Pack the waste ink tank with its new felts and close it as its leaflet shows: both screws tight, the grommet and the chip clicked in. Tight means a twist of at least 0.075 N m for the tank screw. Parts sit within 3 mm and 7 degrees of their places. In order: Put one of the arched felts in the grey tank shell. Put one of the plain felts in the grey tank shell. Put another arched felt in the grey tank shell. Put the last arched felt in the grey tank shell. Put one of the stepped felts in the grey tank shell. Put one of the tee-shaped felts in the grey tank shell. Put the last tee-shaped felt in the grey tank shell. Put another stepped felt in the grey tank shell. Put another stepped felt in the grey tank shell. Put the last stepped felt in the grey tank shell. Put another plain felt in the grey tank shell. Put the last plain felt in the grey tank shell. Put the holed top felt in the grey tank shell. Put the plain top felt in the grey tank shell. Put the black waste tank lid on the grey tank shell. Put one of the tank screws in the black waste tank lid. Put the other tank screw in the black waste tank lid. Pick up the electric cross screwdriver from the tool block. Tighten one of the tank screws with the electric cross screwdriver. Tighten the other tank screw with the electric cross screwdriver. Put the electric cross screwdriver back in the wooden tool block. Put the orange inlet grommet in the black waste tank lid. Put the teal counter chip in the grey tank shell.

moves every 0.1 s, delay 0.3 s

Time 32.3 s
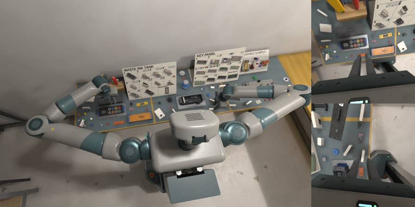C568 R619796363500600500502500400028e688687336 L427754356500600501599500515016e369680294

hold
hold
R500499499 L501499499
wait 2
R500506499
R500515499e498510505 Le500500501
R501525499e496517506
R501531499e496523506
R501528499e496521505
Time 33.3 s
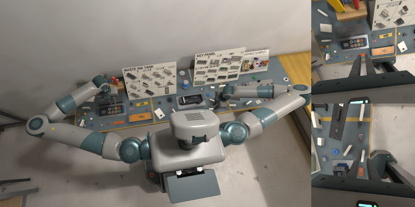C568 R619796363500600500502500400028e687687336 L427754356500600501599500515016e369680294

R500522499e498517503
R500512499
hold
R500503498
R500502498500499500472
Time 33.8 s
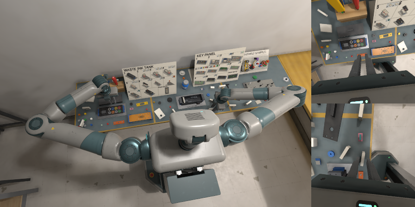C568 R619807363500600499502499400028e686694338 L427754357500600501599500515016e369679294

R500501498
hold
hold
hold
hold
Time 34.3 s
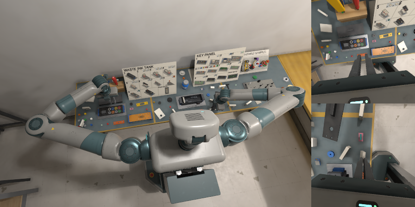C568 R619808363500600500503500400000e686696338 L427754356500600501599500515016e369679294

R500501502
R500501504
R500501506e499503502
R500501507e499505501
R500501507
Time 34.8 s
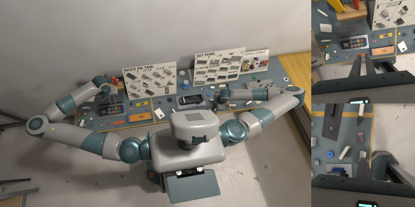C568 R619808363500600500503500400000e686696338 L427754356500600501599500515016e369680294

R500501506
R500501504
hold
hold
hold
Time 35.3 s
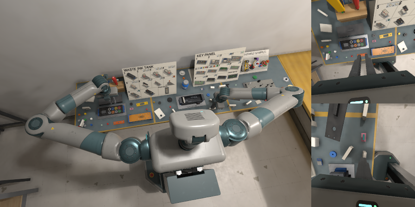C568 R618808366500600500503500400000e686697338 L427754356500600500599500515016e369679294

R501495499
R501488498500500500528
R502478497500499500500
R502470496500497500500
R502469495500496500500
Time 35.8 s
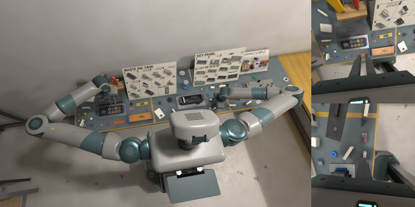C568 R619808367500600500503500400003e686697338 L427754356500600501599500515016e369679294

R501473496500496500500
R501483497 L500500499
R501491498
hold
hold
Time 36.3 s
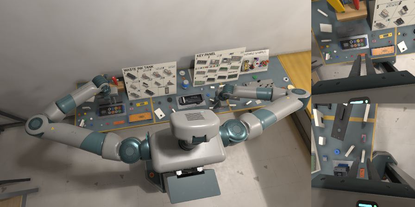C568 R619797365500600500507500400028e689694333 L427754356500600501599500515016e369679294

hold
hold
R500507499500499500500
R501515500
R501526500
R501531500500499500500
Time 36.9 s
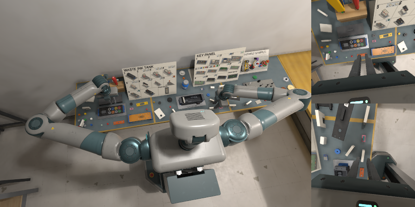C568 R619796365500600500507500400028e689693332 L427754356500600501599500515016e369679294

R500529499
R500522499
hold
hold
R500501499
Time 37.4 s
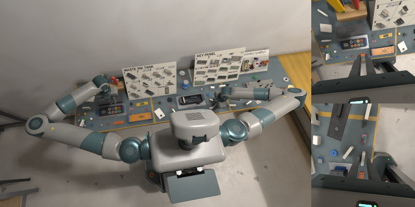C568 R620806366500600499509499400028e687696336 L427754357500600501599500515016e369679294

hold
R500500499500500500472
R500499499
hold
hold
hold
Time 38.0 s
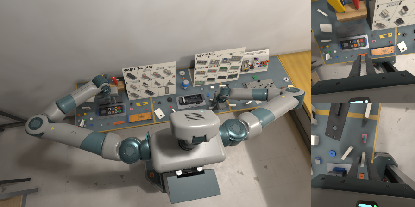C568 R620809366500600500509500400017e686697337 L427754356500600501599500515016e369679294

hold
R500492499
R500482499e504490496
R498466500501499500500
R494456501500495500500
R478456504500483499500
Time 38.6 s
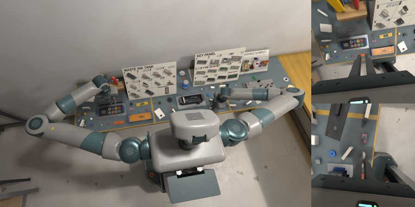C568 R620808366500600500509500400009e687697337 L427754357500600501599500515016e369679294

R462464509500471497500
R447476513501460496500e464492563
R441486515501455496500e453493572
R445492514501458497500
R452495511501464498500
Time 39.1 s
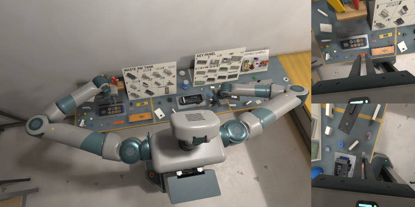C568 R612793367501600501528500404009e686692338 L427754356500600501599500515016e369679294

R459496509502469499500
R462497508502471500500 L501498497500500500500
R460498509502470500500e461497536
R458498511502469499500e457495537 L501499499
R459499511502469499500e457495534
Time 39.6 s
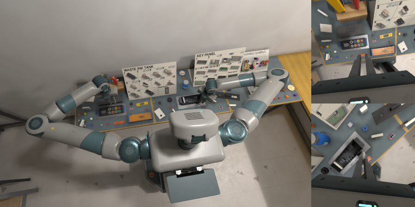C568 R592790373504600504573499432009e669690362 L427754357500600500599500515016e369679294

R461499510502471499500e460494530
R461500509502471500500
R459501509503469500500
R459502510503469500500
R460503509503470500500
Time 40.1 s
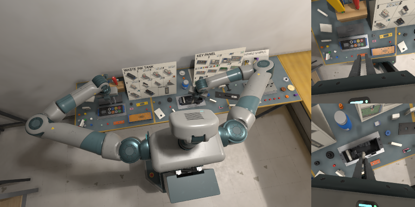C568 R576790377503600508594499467009e653689375 L427754357500600500599500515016e369679294

R466503508502475501500
R473502506502480501500
R483501504501487501500
hold
hold
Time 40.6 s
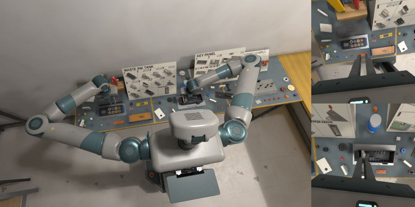C568 R560791381499599511600500507009e638688384 L427754356500600500599500515016e369679294

hold
hold
R501502498501500497500
R502504497501500494500
R502507496501500493500
R502509496501501494500
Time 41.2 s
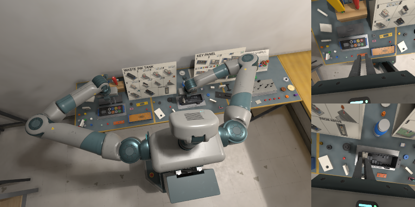C568 R557791382498599512599500515009e634688386 L427754356500600500599500515016e369680294

R502511495
R502511495500500498500e491506503
R502509498496500499500e493501502
R501510500492500499500e494499502
R501513501490500499500e495504501
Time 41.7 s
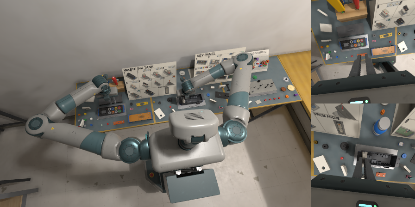C568 R557794381505599513599493515009e628690388 L426754356500600500599500515016e369680294

R501513501490500499500
R501513500
R502514499
R501510499
hold
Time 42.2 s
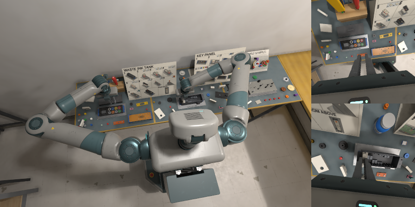C568 R557798381507600504598492516009e626690389 L426754357500600500599500515016e369679294

hold
hold
R501500498
hold
R501500498500500500510
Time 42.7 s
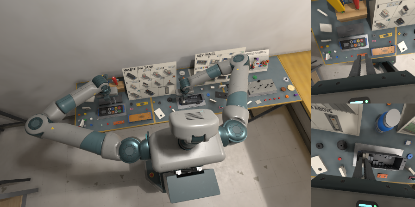C568 R557802381507600502598493516009e626693389 L427754356500600500599500515016e369679294

R501500498500500500508
hold
R501499500
R501495500
R500488500
R504483499500502500500
